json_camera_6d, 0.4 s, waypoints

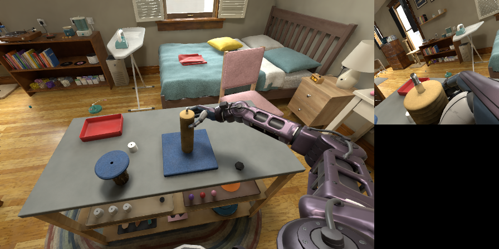R 3 -15 600, -82 56 7, -39 -65 65, 55, tips 13 8 104, 18 81 106, 3 71 105, -11 72 102, -23 73 91. Base. Camera 1393, -1 -72 -70
{"arm": {"position": [0.003, -0.015, 0.600], "rotation": [-0.414, -0.509, -0.755, -0.389, -0.651, 0.652], "gripper": 0.055, "thumb": [0.013, 0.008, 0.104], "index": [0.018, 0.081, 0.106], "middle": [0.003, 0.071, 0.105], "ring": [-0.011, 0.072, 0.102], "little": [-0.023, 0.073, 0.091]}, "base": [0.000, 0.000, 0.000]}

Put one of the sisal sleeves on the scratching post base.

{"arm": {"position": [0.004, -0.015, 0.599], "rotation": [-0.414, -0.509, -0.755, -0.389, -0.651, 0.652], "gripper": 0.060, "thumb": [0.013, 0.005, 0.104], "index": [0.018, 0.084, 0.106], "middle": [0.003, 0.075, 0.105], "ring": [-0.011, 0.075, 0.102], "little": [-0.023, 0.076, 0.091]}, "base": [0.000, 0.000, 0.001]}
